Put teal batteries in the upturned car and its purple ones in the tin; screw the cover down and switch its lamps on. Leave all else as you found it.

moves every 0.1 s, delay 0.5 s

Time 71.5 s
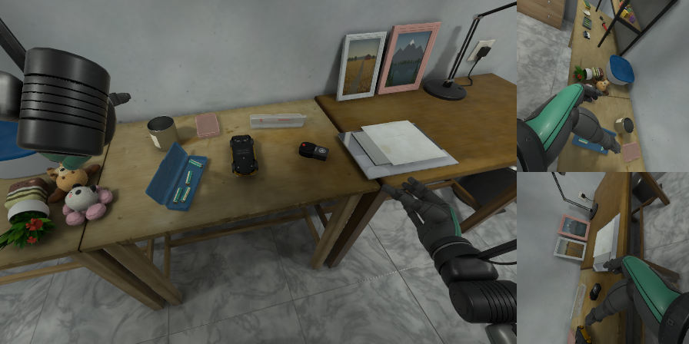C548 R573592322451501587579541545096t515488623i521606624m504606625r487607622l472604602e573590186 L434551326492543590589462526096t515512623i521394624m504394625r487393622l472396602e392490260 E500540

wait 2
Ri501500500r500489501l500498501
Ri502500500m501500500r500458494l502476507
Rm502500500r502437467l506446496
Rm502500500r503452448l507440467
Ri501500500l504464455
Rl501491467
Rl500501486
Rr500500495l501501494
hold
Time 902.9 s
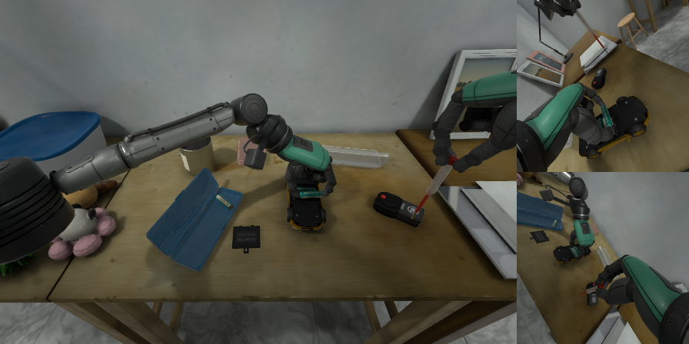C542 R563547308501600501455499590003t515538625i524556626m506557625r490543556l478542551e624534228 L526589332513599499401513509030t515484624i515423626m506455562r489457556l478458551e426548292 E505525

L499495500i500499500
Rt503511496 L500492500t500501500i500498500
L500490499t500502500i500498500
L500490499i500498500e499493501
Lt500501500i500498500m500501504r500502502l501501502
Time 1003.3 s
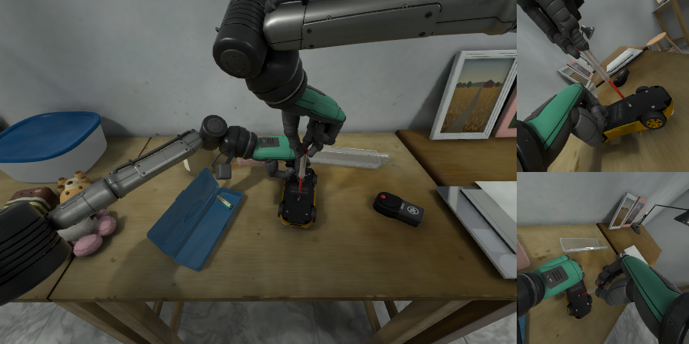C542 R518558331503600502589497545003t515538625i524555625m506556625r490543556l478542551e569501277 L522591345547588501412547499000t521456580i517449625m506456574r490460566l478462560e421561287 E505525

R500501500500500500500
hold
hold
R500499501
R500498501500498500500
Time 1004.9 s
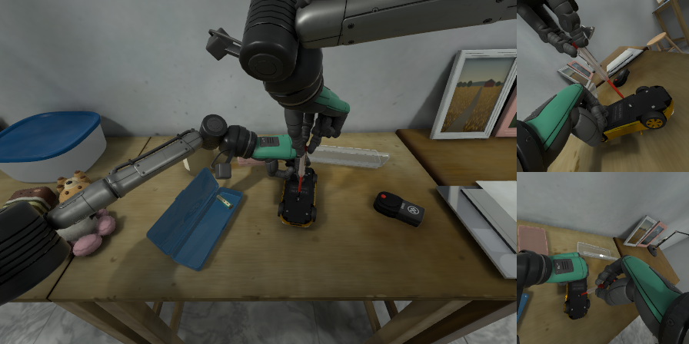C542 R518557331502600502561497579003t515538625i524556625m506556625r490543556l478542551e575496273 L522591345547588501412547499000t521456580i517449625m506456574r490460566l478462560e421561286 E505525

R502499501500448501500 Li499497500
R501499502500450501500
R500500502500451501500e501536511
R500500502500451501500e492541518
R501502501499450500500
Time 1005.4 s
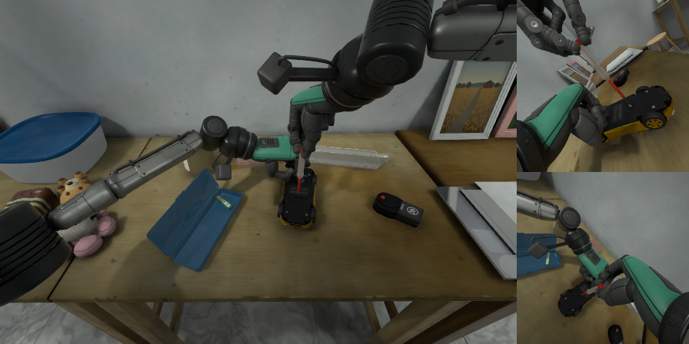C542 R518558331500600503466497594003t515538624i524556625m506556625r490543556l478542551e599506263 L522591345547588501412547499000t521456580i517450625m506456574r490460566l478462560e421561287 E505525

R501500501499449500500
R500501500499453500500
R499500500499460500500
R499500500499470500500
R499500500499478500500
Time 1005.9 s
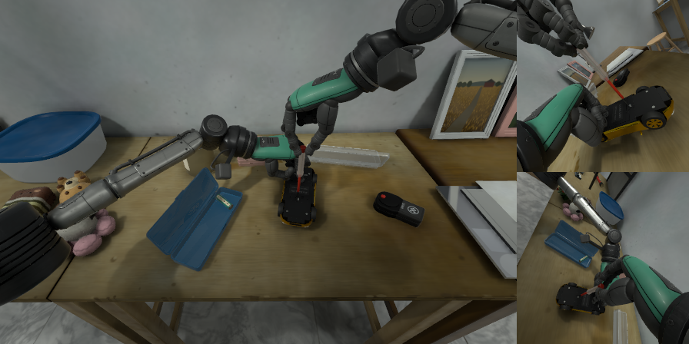C542 R518557331498600502406498535003t515538624i524556625m506556625r490543556l478542551e602522265 L522591345547588501412547499000t521456580i517450625m506456574r490460566l478462560e420561286 E505525

R500500500500488500500
R500500500500495500500
hold
Li499496500
hold
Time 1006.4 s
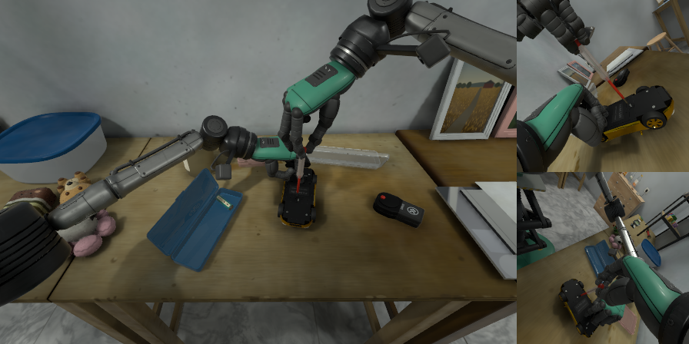C542 R518558331497600500406497467003t515539624i524556625m506556625r490543556l478542551e589529276 L522591345547588501412547499000t521456580i517450625m506456574r490460566l478462560e421561286 E505525

R501500500500500499500
R502500500500499499500
R503500500500498500500
R502500500500498500500
R502501500500498500500
hold
R500500500
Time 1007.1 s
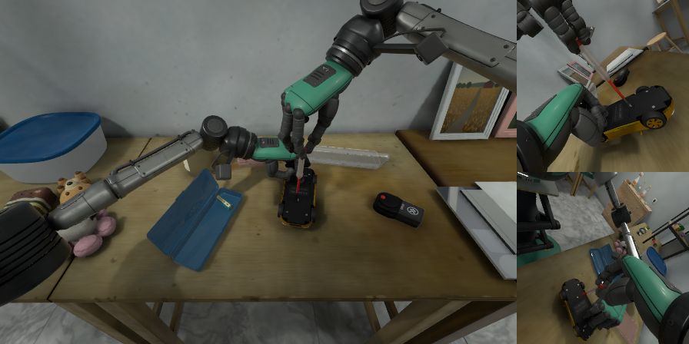C542 R518558331497600499408497460003t515539624i524556625m506556625r490543556l478542551e586529278 L522591345547588501412547499000t521456580i517450625m506456574r490460566l478462560e421561286 E505525

hold
hold
hold
hold
hold
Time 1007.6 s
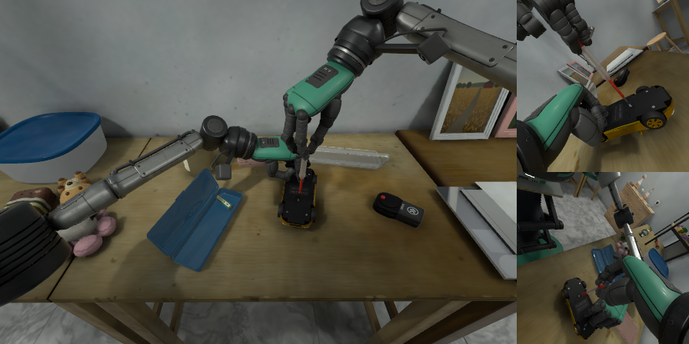C542 R519558331498600499410498457003t515539624i524556625m506556625r490543556l478542551e586529278 L522591345547588501412547499000t521456580i517450625m506456574r490460566l478462560e421561287 E505525

hold
hold
R500501500
hold
R500501500
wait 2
R497501500500500498500
R494501500500499495500e493493503
R493501500500496495500e489492505
R495501501500493496500
R498501500500496498500
R501501500500502501500 Li500497500
R510501501500503507500t500510497i498493497
R517501502499501512500
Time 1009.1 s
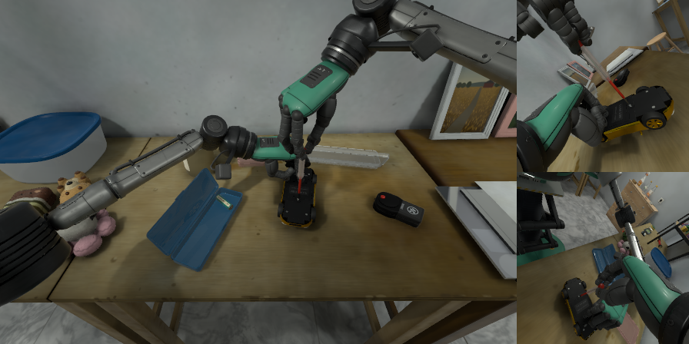C542 R518558331502600499410501456002t515539624i524556625m506556625r490543556l478542551e584527279 L522591345547588501412547499000t521456580i517450625m506456574r490460566l478462560e420561287 E505525

R514501502499499510500
hold
R500500500500504501500 Li499497500
R499500499499510500500 Li499497500
Li499497500
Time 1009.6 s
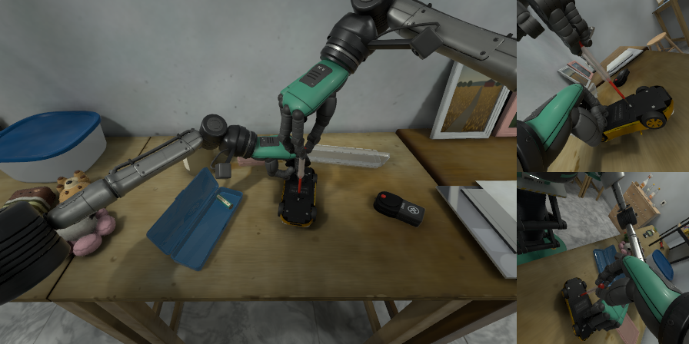C542 R519558331498600499411498454003t514538624i523555625m506556625r490543556l478542551e583527279 L522591345547588501412547499000t521456580i517449625m506456574r490460566l478462560e421561287 E505525

R499500500500502499500
R491500500501498494500
R484500499501499488500
R486500499501501490500
R494500499501502495500
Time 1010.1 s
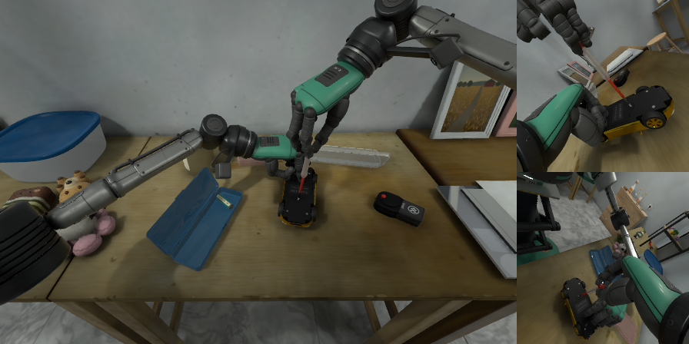C542 R521558331492600499408492461003t514538624i523555625m506556625r490543556l478542551e588530277 L522591344547588501412547499000t521456580i517450625m506456574r490460566l478462560e420561286 E505525

R500500500500499499500e499496499
R502500500500496501500
R504500501500496504500
R508501501499498506500
R508500501499499505500
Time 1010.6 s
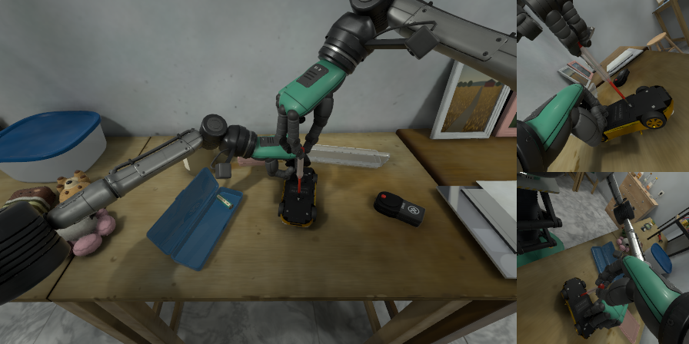C542 R517558331504600500408503461003t514538624i523555625m506556625r490543556l478542551e584527279 L522591344547588501412547499000t521456580i517450625m506456574r490460566l478462560e421561286 E505525

Li499497500
hold
Rt502511496i499494498 Li499496500
hold
hold
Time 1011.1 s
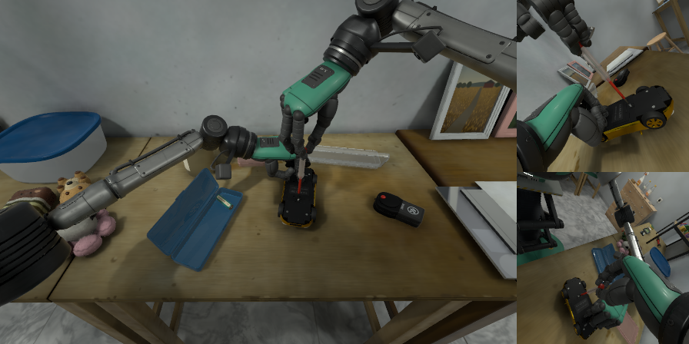C542 R519558331499600499409499458003t514538624i523555625m506556625r490543556l478542551e585528279 L522591345547588501412547499000t521456580i517450625m506456574r490460566l478462560e421561287 E505525

R500501500
R499501500500503500500
R500501500500509500500
R500501499500517500500
R501501499500525500500
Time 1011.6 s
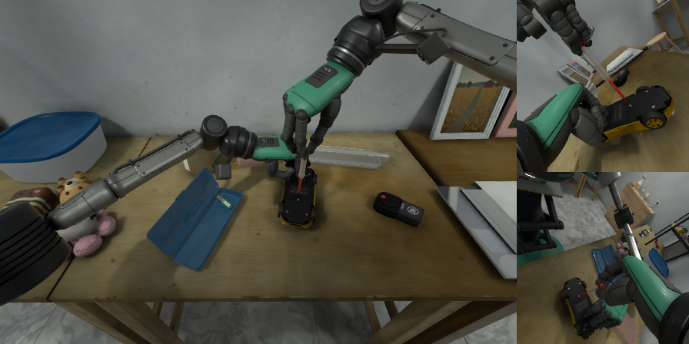C542 R519558331498600499410498457003t514538624i524556625m506556625r490543556l478542551e585528278 L522591345547588501412547499000t521456580i517450625m506456574r490460566l478462560e421561287 E505525

R500501499500533500500e529496482
R499501498500540500500
R499501498500547500500
R498501498500551500500
R498501498500553500500e517480481
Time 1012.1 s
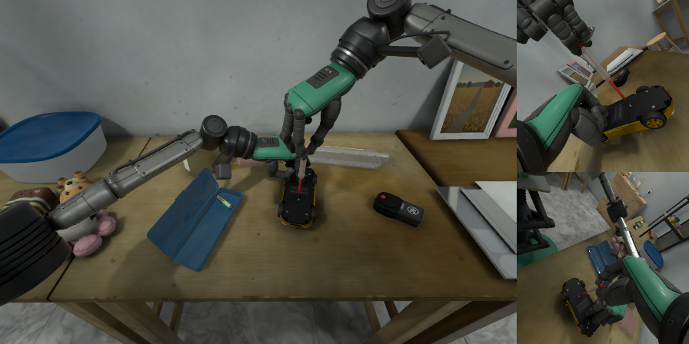C542 R519558331498600500404498472003t514538624i524555625m506556625r490543556l478542551e589529277 L522591345547588501412547499000t521456580i517450625m506456574r490460566l478462560e421561287 E505525

R497501499500553500500
R497501500500553500500
R497501500500554500500e488478505
R498501501500555500500
R498501502500555500500e469476518
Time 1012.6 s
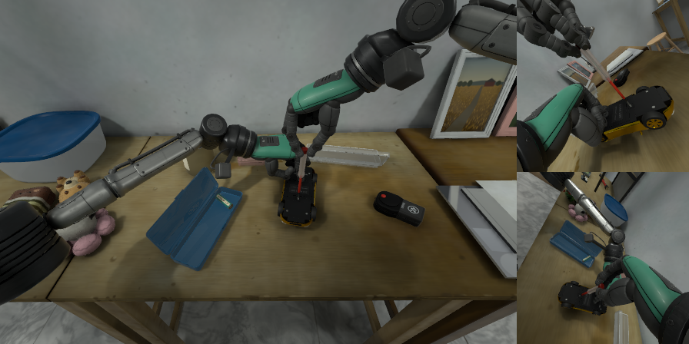C542 R518558330499600501411499546003t514538624i524555625m506556625r490543556l478542551e602525266 L522591344547588501412547499000t521456580i517450625m506456574r490460566l478462560e420561287 E505525

R499501502500555499500
R499501502500556499500
R499501502500554499500e453489522
R500501502499551499500
R500501501499546499500e457485511
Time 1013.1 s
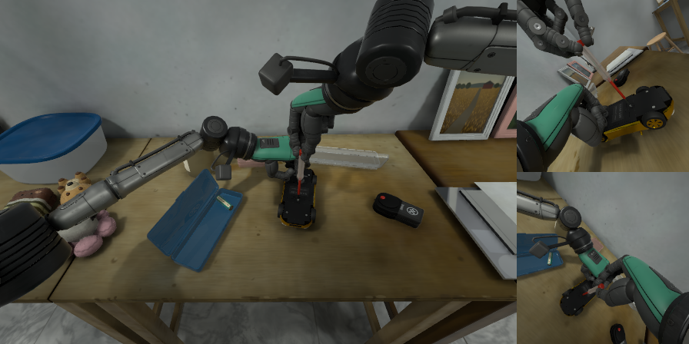C542 R518559331499600501485499599003t514538624i524555625m506557625r490543556l478542551e600515266 L522592345547588501412547499000t521456580i517450625m506456574r490460566l478462560e421561287 E505525

R500501501499539499500e458477504
R500501500500531499500e465476499
R500500500500524499500e473485499
R500500500499516500500
hold
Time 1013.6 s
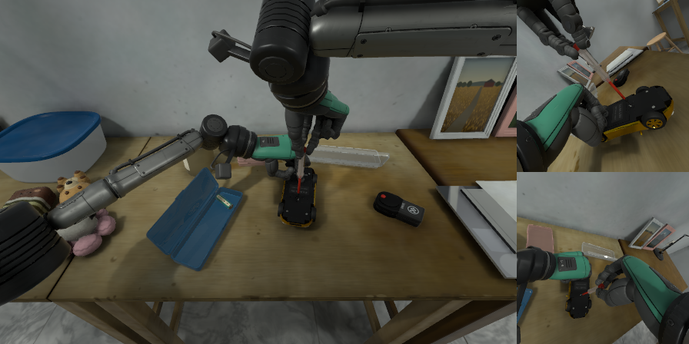C542 R517558331499600501569500572003t514538624i524555625m506557625r490543556l478542551e580507276 L522591345547588501412547499000t521456580i517449625m506456574r490460566l478462560e421561287 E505525

hold
hold
R500499500 Li499497500
R500498501500499500500
R500497500500493500500
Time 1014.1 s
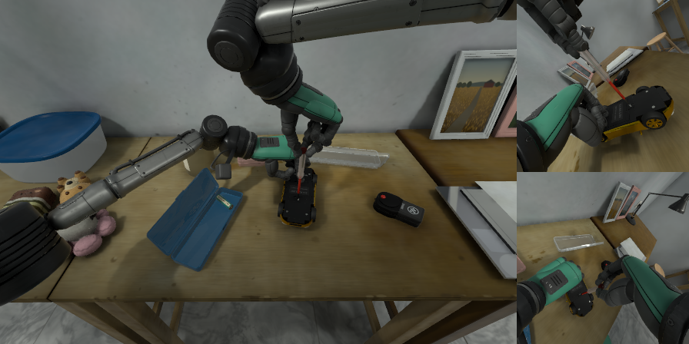C542 R517558331500600501593499536003t514538624i524555625m506557625r490543556l478542551e565499277 L522591345547588501412547499000t521456580i517449625m506456574r490460566l478462560e421561287 E505525

R500497500500486500500
R501498499500477500500
R501499499500469500500e527495490
R501500499500459501500
R501500498500451501500e545502483
R501500498500445501500
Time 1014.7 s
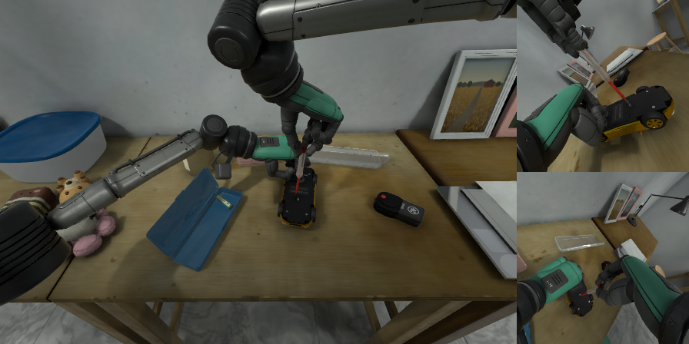C542 R517557331500600501591499541003t514538624i524555625m506557625r490543556l478542551e566499277 L522591344547588501412547499000t521456580i517450625m506456574r490460566l478462560e421561286 E505525

R501500498501441501500e552516478
R502500499501440501500
R503500499501441501500
R502500500500444502500e530525486
R502500501500447502500
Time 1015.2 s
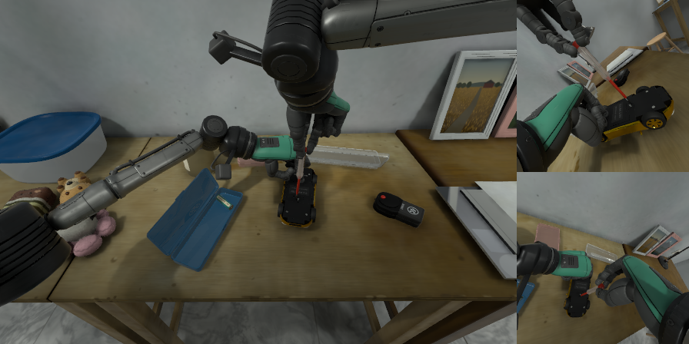C542 R517557331500600500546500589003t514538624i524555625m506557625r490543556l478542551e580498271 L522591345547588501412547499000t521456580i517450625m506456574r490460566l478462560e421561286 E505525

R502499502501448502500t503510497i498493497
R502500502501449501500e501543513
R502500502501449501500 Li500497500
R502502501500448501500
R501500502500449501500
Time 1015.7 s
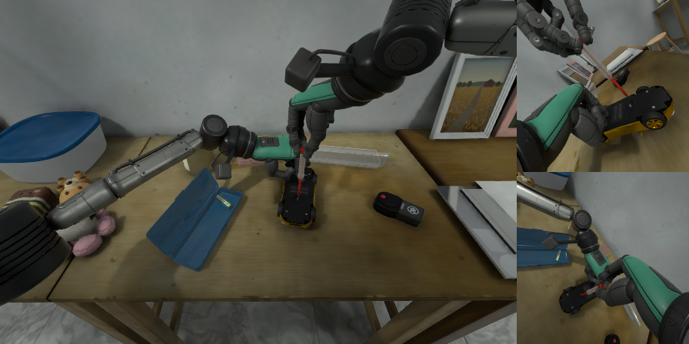C542 R518557330499600500449500586003t514538624i524555625m506557625r490543556l478542551e601508262 L522591345547588501412547499000t521456580i517450625m506456574r490460566l478462560e420561286 E505525

R500501501500454501500 Li499497500
R500500501500462500500 Li499497500
R500500501500471500500
R500500500500480500500
R500501500500490500500
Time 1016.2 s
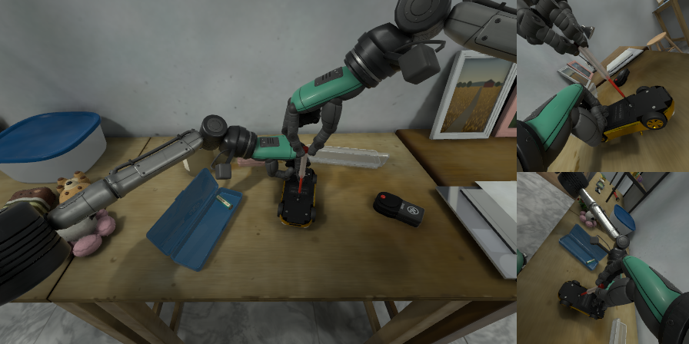C542 R519557331498600500401498515003t515538624i523555625m506556625r490543556l478542551e600524268 L522591345547588501412547499000t521456580i517450625m506456574r490460566l478462560e420561286 E505525

R500500500
hold
hold
hold
R501500500
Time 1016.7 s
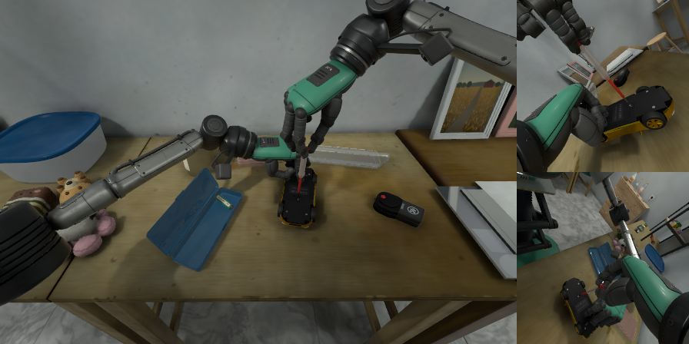C542 R519558331497600500408497462003t515538624i523555625m506556625r490543556l478542551e588528277 L522591345547588501412547499000t521456580i517450625m506456574r490460566l478462560e421561286 E505525

R501500501t501511497
R501501501
Li499496500
hold
R501500500
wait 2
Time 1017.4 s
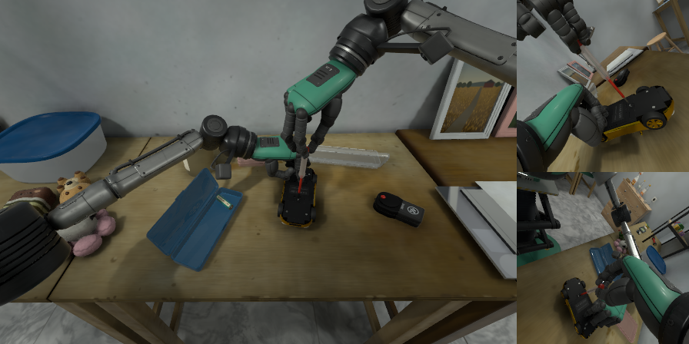C542 R519558331497600500408498461003t515538624i523555625m506556625r490543556l478542551e587528278 L522591345547588501412547499000t521456580i517450625m506456574r490460566l478462560e421561287 E505525

hold
hold
R501499501
Re500496500
hold
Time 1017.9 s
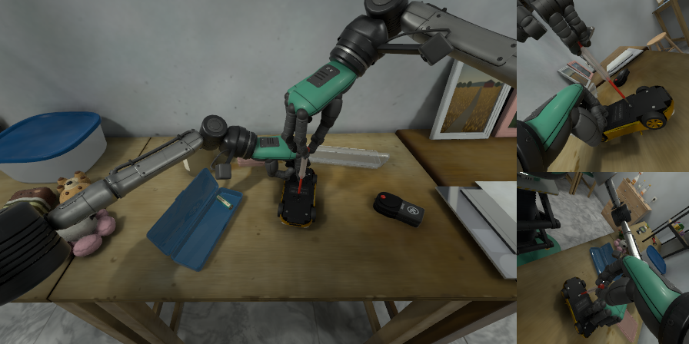C542 R520558332497600500408498461003t514538625i523555625m506556625r490543556l478542551e587528277 L522591345547588501412547499000t521456580i517450625m506456574r490460566l478462560e421561286 E505525

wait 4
R500500501
hold
R500501500
hold
R500501500
R500501500
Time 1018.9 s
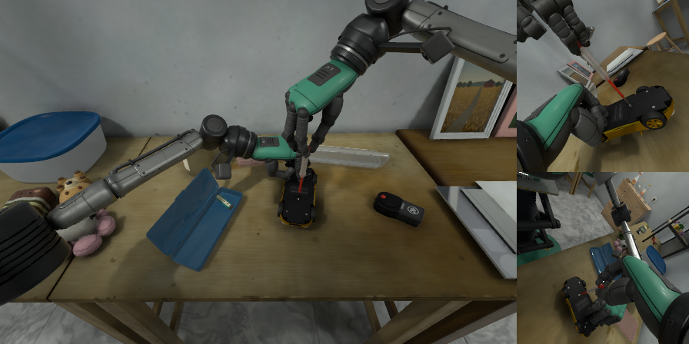C542 R520558332497600500408498461003t514538625i523555625m506556625r490543556l478542551e587527277 L522591345547588501412547499000t521456580i517450625m506456574r490460566l478462560e420561286 E505525

hold
hold
R495501500500500496500
R491501500500500492500
R492501500500501493500
R496501500500502497500
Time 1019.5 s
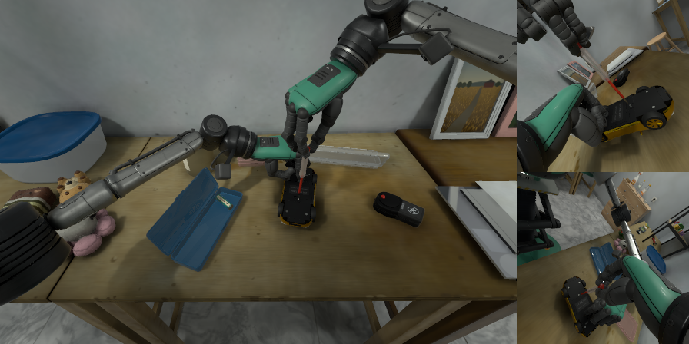C542 R520558332497600500408498461003t514538625i523555625m506556625r490543556l478542551e587527277 L522591345547588501412547499000t521456580i517450625m506456574r490460566l478462560e420561287 E505525

hold
R503501500500501502500
R511501501500500508500 Li500497500
R519502501500500514500
R517502501499497511500
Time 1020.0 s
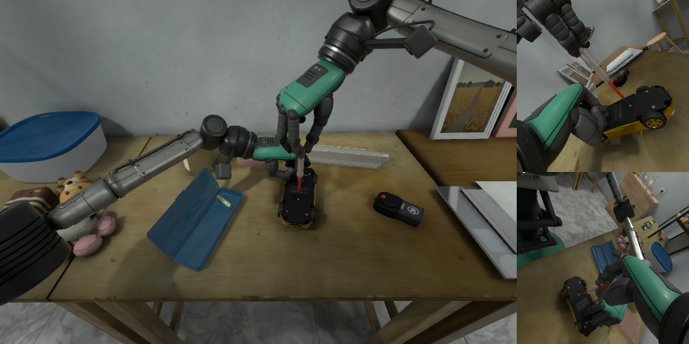C542 R518558332505600500408504462003t514538625i523555625m506556625r490543556l478542551e584526279 L522591345547588501412547499000t521456580i517449625m506456574r490460566l478462560e421561286 E505525

R508502501499495505500
Li499497500
R497500500500498499500t501512496i499494498m500497499
R490500499501499492500
R483500499501500486500e481484508
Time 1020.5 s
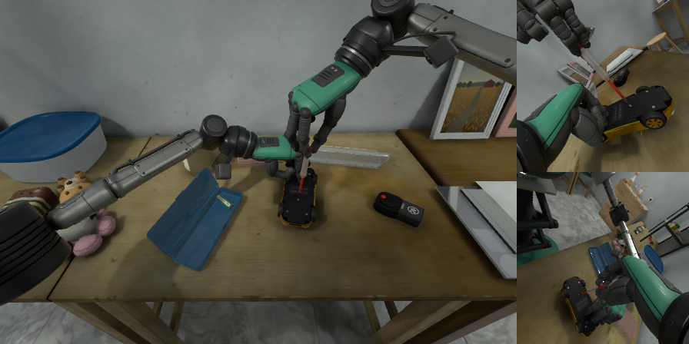C542 R522558332493600500407493463003t514538625i523555625m506556625r490543556l478542551e588528277 L522591345547588501412547499000t521456580i517449625m506456574r490460566l478462560e421561287 E505525

R484500499501502489500
hold
R505501500500502503500
R511500501500501507500
R509501501
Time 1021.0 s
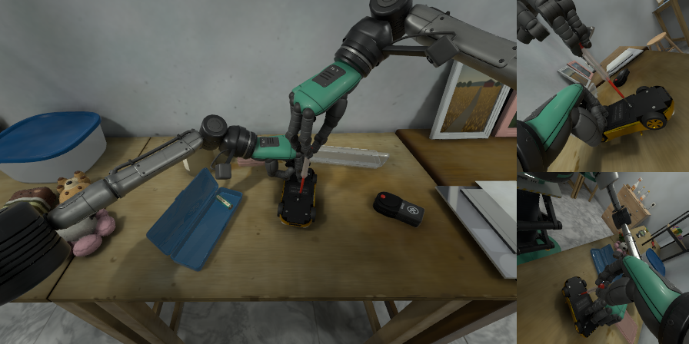C542 R520558332497600500409497458003t514539624i524556625m506557625r490543556l478542551e587529277 L522591345547588501412547499000t521456580i517450625m506456574r490460566l478462560e420561287 E505525

R503501500500500503500
hold
hold
hold
R500500501
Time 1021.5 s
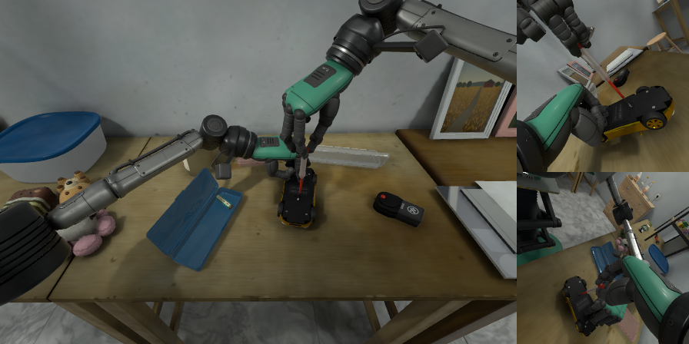C542 R520558332499600500408499461003t514539624i524556625m506557625r490543556l478542551e586527278 L522591345547588501412547499000t521456580i517450625m506456574r490460566l478462560e420561287 E505525

Li499496500
R499500500
R499500500
hold
hold
hold
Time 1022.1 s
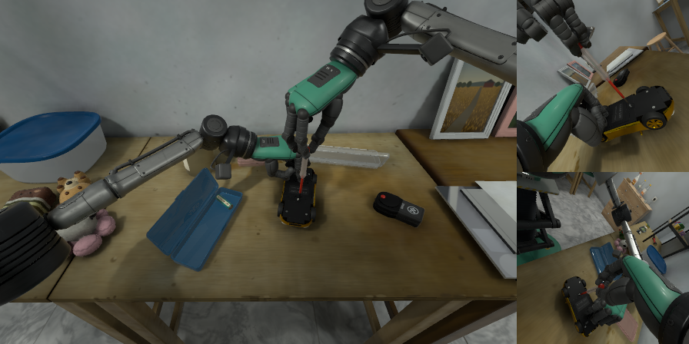C542 R520558332498600500408498461003t514539624i524556625m506557625r490543556l478542551e587527277 L522591345547588501412547499000t521456580i517450625m506456574r490460566l478462560e420561287 E505525

R500499500t502511497m500495498
hold
hold
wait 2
R499500500
hold
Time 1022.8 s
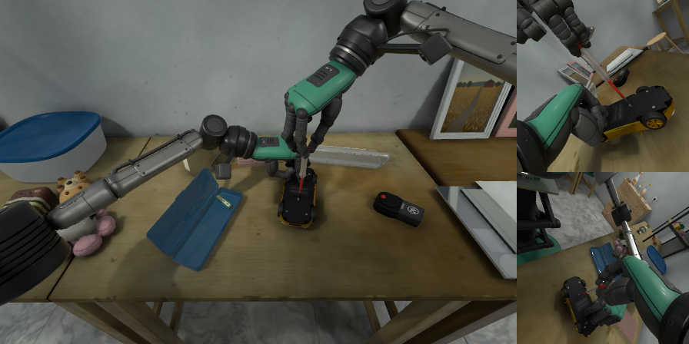C542 R520558332498600500408498461003t514539624i524556625m506557625r490543556l478542551e587527278 L522591345547588501412547499000t521456580i517450625m506456574r490460566l478462560e420561286 E505525

hold
R500501500
hold
hold
R500501500
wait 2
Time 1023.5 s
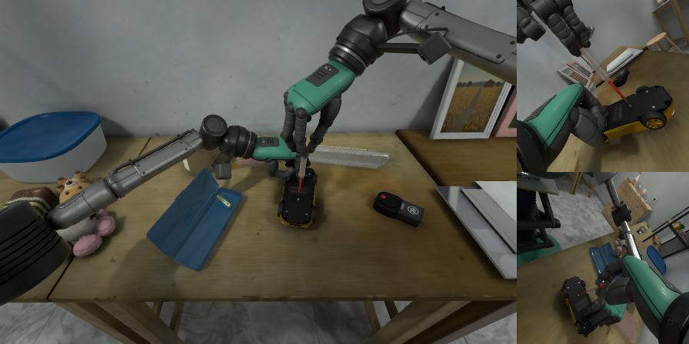C542 R519558332498600500408498461003t514539625i524556625m506557625r490543556l478542551e587527278 L522591345547588501412547499000t521456580i517450625m506456574r490460566l478462560e420561286 E505525

hold
R500501500499506500500
R500501499499513500500
R501501499500521500500
R501501498500528500500e526497484
R500501498500536500500
R500501498500543500500
R499501498501549500500e528487475
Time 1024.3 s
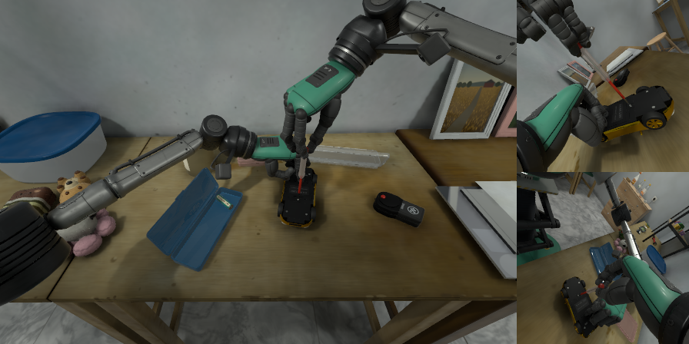C542 R519558332498600500407498463003t514539625i524556625m506557625r490543556l478542551e587528277 L522591345547588501412547499000t521456580i517449625m506456574r490460566l478462560e421561286 E505525

R499501497501552500500
R498501497500553500500
R498501498500552500500e503476491
R497501499500552500500 Li499497500
R497501499500553500500
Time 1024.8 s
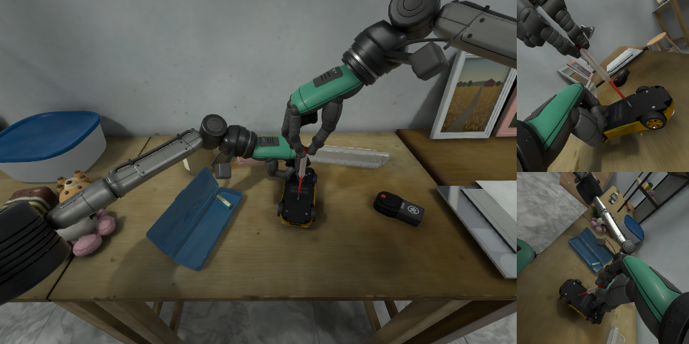C542 R519558331499600501401499515003t514539625i524556625m506557625r490543556l478542551e599526269 L522591344547588501412547499000t521456580i517449625m506456574r490460566l478462560e420561286 E505525

R497501500500555500500e472478515
R498501501500555499500
R498501502500555499500
R498501502500554499500e452485523
R498501501500552499500
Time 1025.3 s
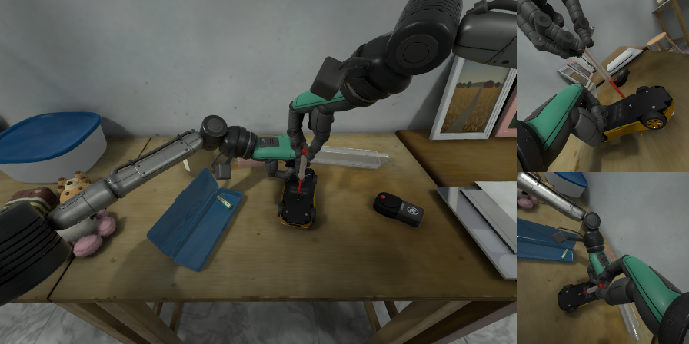C542 R519558330500600501450499587003t514539625i524556625m506557625r490543556l478542551e603516263 L522591345547588501412547499000t521456580i517450625m506456574r490460566l478462560e421561287 E505525

R499501501499549499500e452489516
R499501501499542499500e456483508 Le498499501
R499501501499535499500e462482503
R500500500500527499500t503511496
R500501500500520499500
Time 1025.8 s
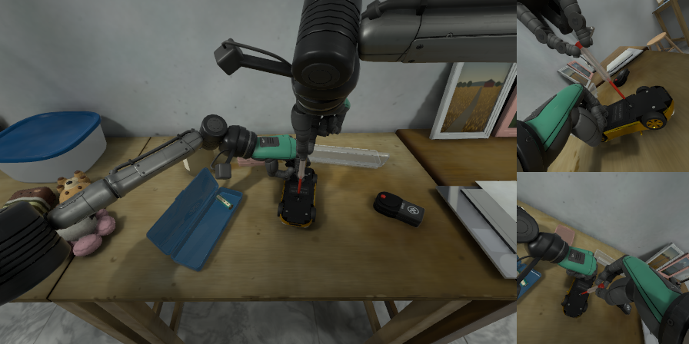C542 R518558331500600501541499591003t514539625i524556625m506557625r490543556l478542551e586507273 L522591345547588501412547499000t521456580i517450625m506456574r490460566l478462560e421561287 E505525

R501501500499511500500
R500501501499504500500
hold
hold
hold
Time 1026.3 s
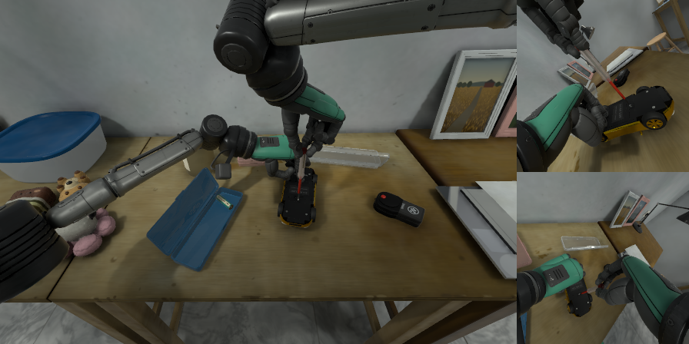C542 R517558331501600500589499545003t514539625i524556625m506557625r490543556l478542551e568500277 L522591345547588501412547499000t521456580i517450625m506456574r490460566l478462560e420560287 E505525

R500499500 Li500497500
R500498500500498500500
R500497499500493500500
R500497499500486500500
R501498499500477500500e519493492 Li499497500
